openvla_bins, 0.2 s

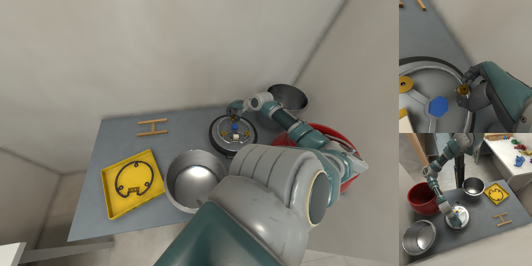R 188 -87 821, 1 56 83, -58 -67 46, 34, tips 14 23 124, 23 71 126, 6 71 125, -10 40 65, -22 39 58. Base. Head -48 56. Camera 735, 0 -56 -83

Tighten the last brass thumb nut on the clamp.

128 127 128 128 94 76 90 128 128 128 128 128 128 128 128 128 128 128 129 128 128 129 128 128 128 128 128
